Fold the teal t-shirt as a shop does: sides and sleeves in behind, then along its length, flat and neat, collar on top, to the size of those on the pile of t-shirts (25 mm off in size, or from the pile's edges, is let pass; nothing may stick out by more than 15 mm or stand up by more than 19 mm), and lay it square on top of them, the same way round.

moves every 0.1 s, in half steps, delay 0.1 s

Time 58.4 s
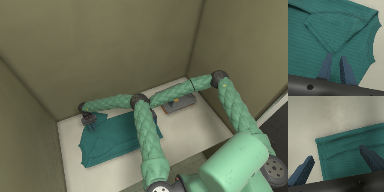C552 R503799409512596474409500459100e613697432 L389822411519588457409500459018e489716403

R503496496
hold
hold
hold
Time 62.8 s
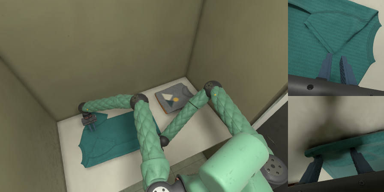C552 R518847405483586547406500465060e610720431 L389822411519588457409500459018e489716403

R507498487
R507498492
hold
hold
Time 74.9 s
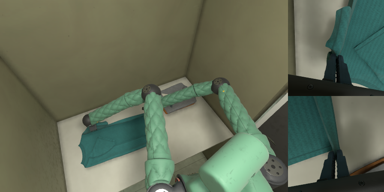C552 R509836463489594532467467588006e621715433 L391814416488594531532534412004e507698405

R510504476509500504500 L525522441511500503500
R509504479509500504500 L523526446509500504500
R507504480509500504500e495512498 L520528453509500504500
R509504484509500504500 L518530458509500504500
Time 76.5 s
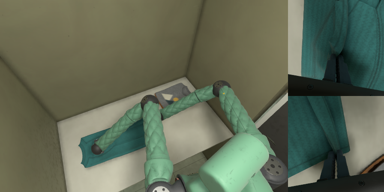C552 R512844454482586547470450581006e624722433 L401843390483586547530550419004e505722405

hold
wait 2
L500498500
hold
L502496499
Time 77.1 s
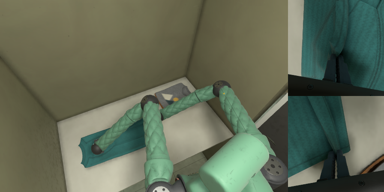C552 R512844454482586547470450581006e624722433 L401843390483586547530550419004e505722405

hold
R504496498
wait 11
R503496496500500500524 L504496498500500500526
L503496496
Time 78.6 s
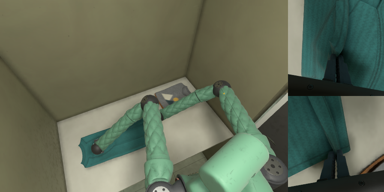C552 R512844454482586547470450581006e625721433 L401843390483586547530550419004e505722405

R504498495 L503496494
R505498493 L504496491
R507498487 L507496487
R507496484e493502499 L508496482
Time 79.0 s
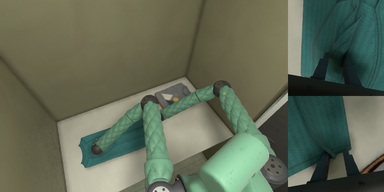C552 R513844453482586547470450581030e625722433 L401843389483586547530550419030e505722405

R509496479 L511498474
R510496476 L512498468e497506499
R511498471 L515498465e495506498
R510498469 L516496462
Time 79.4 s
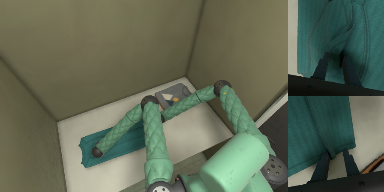C552 R514844448482586547470450581030e625721433 L403843384482586547530550419030e505723404

R510498469 L516498459
R511498471 L516498462
R511498474 L513496465
R509496475 L513496470
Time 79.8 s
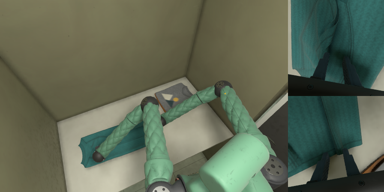C552 R516844443482586547470450581030e627722433 L406843376482586547530550419030e504725404

R506492478497500499500 L511492474499500498500
R505486484496500497500 L510486476496500497500
R504476482494500497500 L509476479492500498500e504480503
R502468483491500496500 L508470482490500499500
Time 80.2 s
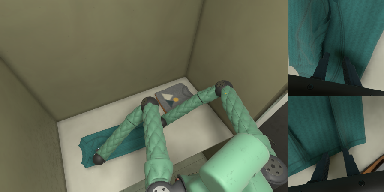C552 R517842438483587546469451582030e628721433 L408842371484588545530548418030e504726404

R502464487489502497500e495468503 L506462485489500497500
R499462489488500495500e492470502 L506462490488500495500
R494458494488500495500e496472502 L504458495488500495500
R491456496486500496500e494472501 L506456499488500495500
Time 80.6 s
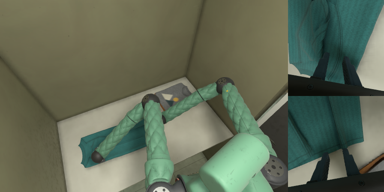C552 R517835436486591539468459585030e627715433 L409835368486591538531541414030e506720405

R487454498485500494500 L511454503486500496500
R483448498485500494500 L514448508485500494500
R478444498485500494500 L518444513484500493500
R474440503484500493500 L518440515483500494500
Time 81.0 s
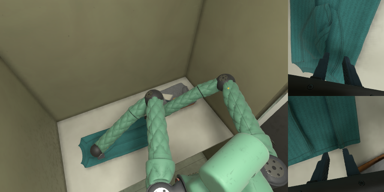C552 R513825436489595529467469589030e626707434 L411825370489595529533531411030e511711406

R469434506483500494500 L520434521483500494500
R472438506483500494500 L518438520483500494500e540446498
R482458505489500497500 L512456514
hold
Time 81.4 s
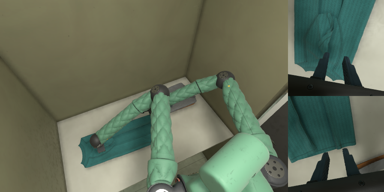C552 R507813438494598517466482592030e623701433 L414813374493598517534519408030e519699405

hold
R501498497500500500500
hold
hold
L480516527509500504477
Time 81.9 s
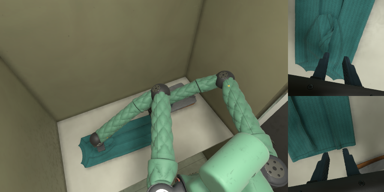C552 R507813438494598517466482592030e622700433 L414812374494598517534518408030e520697405

L460536556518500508500
L451550565523500508500
L456548561523500508500
Re496514500 L459550554520500507500e463544500
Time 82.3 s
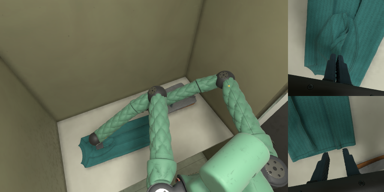C552 R507812438494598517466482592030e623700433 L408819383490596527533528410004e515702406

L465550549520500507500e465546499
Re493508499 L472552545520500507500e469554497
L475556541518500508500e473556497
L482554533516500507500
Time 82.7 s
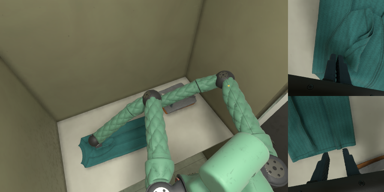C552 R507813438494598517466482592030e622700433 L400832395485590541531544416004e508711406

L486552524512498505500
L492546511
L499536498504500503500
L505528488
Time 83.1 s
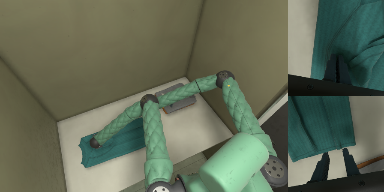C552 R507813438494598517466482592030e622700433 L397843400483587547530550419004e504720405

R504496498 L507516487
L507508484
L508500482
L508498477e495506498
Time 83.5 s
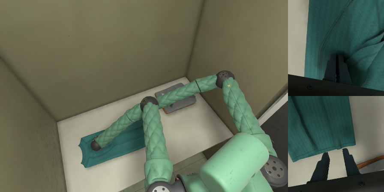C552 R507812438494598517466482592030e623700433 L398847397482586547530551419004e504725404

L509498475e495506498
L510496472e497506499
L512496468
L514496467
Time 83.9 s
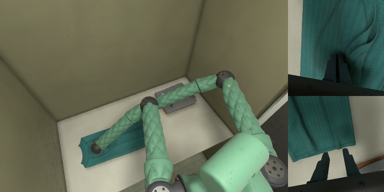C552 R507813438494598517466482592030e622700433 L399847393482586548530551419004e504726404

L515496465
L516498462
L515498460
L516498462e499510498
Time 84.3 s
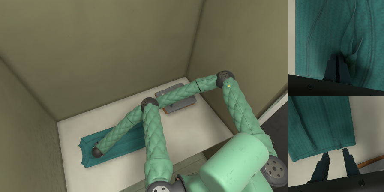C552 R507812438494598517466482592030e623700433 L402847385482586548530551419004e504728404

L516498462e497506499
L516496462
L516498462
L515498465
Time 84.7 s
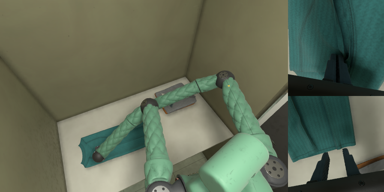C552 R507813438494598517466482592030e622700433 L404847378482586548530551419003e504729404

L514498467
L512496468
L512496473
L512498475
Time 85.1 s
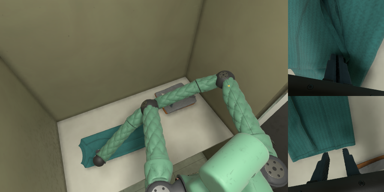C552 R507812438494598517466482592030e623700433 L407847371482586548530551419003e504732403

L510496476e497502499
L509490479
L507480484
L507470487
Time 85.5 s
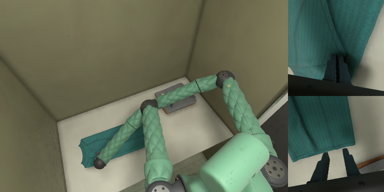C552 R507812438494598517466482592030e622700433 L408846366482586547530551419004e504732403

L506460490
L505456497497500499500
L506452506494500497500
L507446517488500495500e525446509
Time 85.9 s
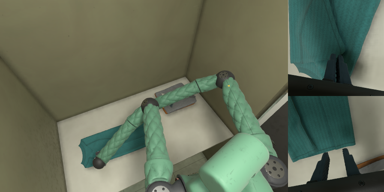C552 R507812438494598517466482592030e623700433 L409839365483587546530549418004e505728404

L509442525484500495500e533432509
L510436535480500493500e541428507
L512430543476500490500e549426505
Re496514500 L512422551472500490500e552420503
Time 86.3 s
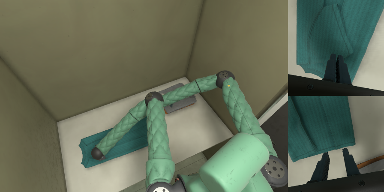C552 R507812438494598517466482592030e622700433 L411827372487593535532537413004e511715405

Re496514500 L510424552472500490500e547428499
L507448533483500494500
L503480510
L502496499499500498500
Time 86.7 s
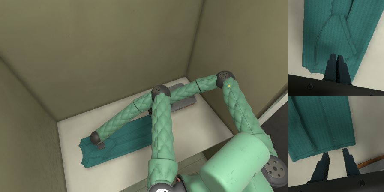C552 R507813438494598517466482592030e622700433 L412815380492598520534522409004e520700405

hold
hold
hold
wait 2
L504498498
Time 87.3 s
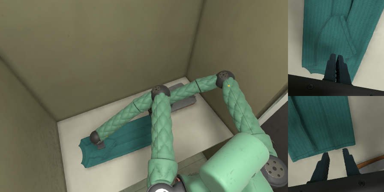C552 R507812438494598517466482592030e623700433 L412815380493598520534521408004e520700405

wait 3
R501494497 L502494499
R501484497e494496501 L502484499e502494499
R504468498e496482500 L501468497e500478500
R504454498e498472501 L501454497e503464501
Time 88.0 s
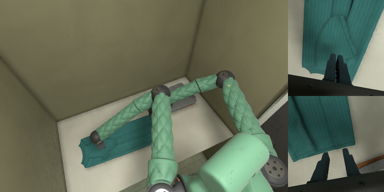C552 R507812438494598517466482592030e622699433 L413814380493598520534521408004e521699405

R503446496e498468501 L503446496e503460501
R501448497e496466500 L504446498e503460501
R502450499e496466500 L501450497e501458502
R502452499e496466500 L501452497e498458501
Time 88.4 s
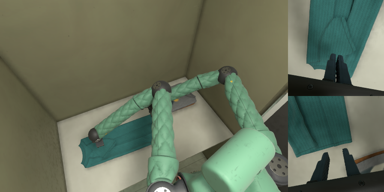C552 R507801437494598517466482592030e623689433 L413804380493598520534521408004e521690405

R502452499e496466500 L502452499e500460500
R502454499e496470500 L502454499e503464501
R502456499e496472500 L501454497e500466500
R503460496e496476500 L503460496e501468502
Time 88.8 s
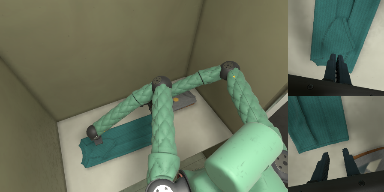C552 R507793438494598517466482592030e623680433 L413795380493598520534521408004e521680405

R503458496e496474500 L503458496e501466502
R502460499e494472501 L502462499e498468501
R502472499e491482500 L502472499e498476501
hold
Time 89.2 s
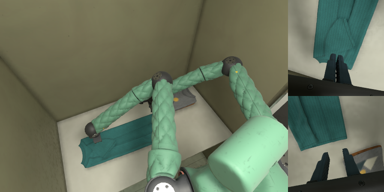C552 R507784438494598517466482592030e623671433 L413786380492598520534521408004e521672405

hold
hold
hold
L503494496
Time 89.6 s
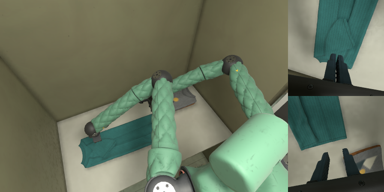C552 R507783438494598517466482592030e622670433 L413785380493598520534521408004e521670405

L503494496500502500540
L500498500499506503540
L496502505500510504540
L492504507500514504522
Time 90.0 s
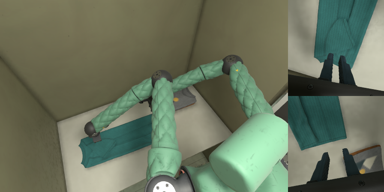C552 R507783438494598517466482592030e622670433 L412785380492598520532521408024e521671405

L490504508499518507500
L491504509499520507500
L491504509499522507500e500520500
L490506510500524509500e487500501
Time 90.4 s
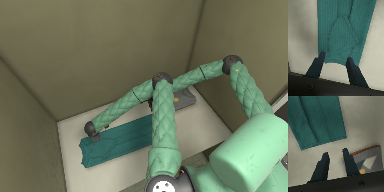C552 R507783438494598517466482592030e622670433 L410787383491597521520522404046e522675406

L490508510500526509500e475490500
L487506514500526509500e487504501
L484508513499528510500e496522502
L487510514500530512500
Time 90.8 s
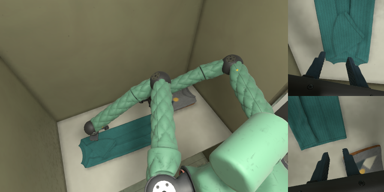C552 R507782438494598517466482592030e622669433 L408788385489597522503523403046e519673406

L486506517501530511500
L488510516500532512500
L485510515500532512500
L485510515500532512500
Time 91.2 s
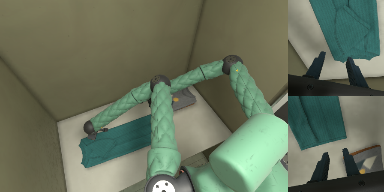C552 R507783438494598517466482592030e622670433 L405791389487596525480522404046e519680406

L485508518500532512500
L486510517500532512500e496534497
L485510518500532512500
L485510515500532512500
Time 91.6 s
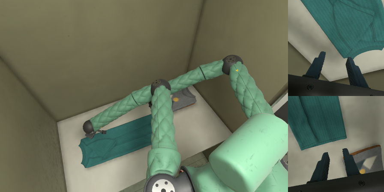C552 R507783438494598517466482592030e622670433 L401794393485595528454518413046e520688405

L487510514500534512500
L486508517501532511500
L486510517501530511500
L487508514501530511500
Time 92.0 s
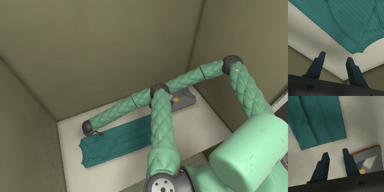C552 R507783438494598517466482592030e622670433 L398797397485594531433513427046e519695404

L489506513499528510500e493530495
L489508513499526510500e488528495
L489506513500526509500
L491506512500524509500
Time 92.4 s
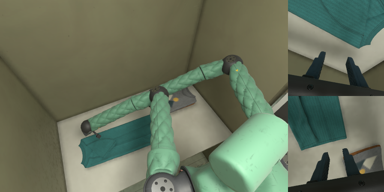C552 R507783438494598517466482592030e622670433 L395799400485593534420508441046e518701403

L491504512500522509500
L493506508501520506500
L493502508501518506500
L495502507501516506500
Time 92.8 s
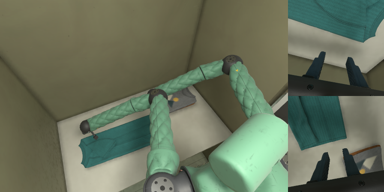C552 R507783438494598517466482592030e622670433 L392801403485592536411503455046e517706402

L498502505500512504500
L499500503499506503500
hold
hold
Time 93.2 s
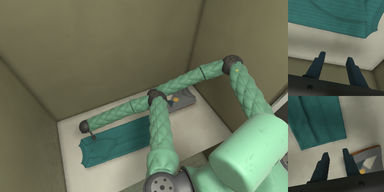C552 R507783438494598517466482592030e622670433 L391803405486592538406500465046e516709402

hold
hold
L503496496
L503494496
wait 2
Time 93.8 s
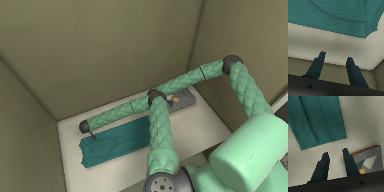C552 R507783438494598517466482592030e622670433 L391802405486592538406500465046e516709402

hold
Le498514496
Le506534490
Le512554484
Le511556483
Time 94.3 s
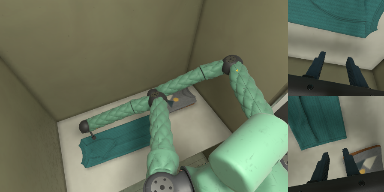C552 R507783438494598517466482592030e622670433 L391802405486592538406500465046e517712401

hold
hold
hold
R502502499498506501516
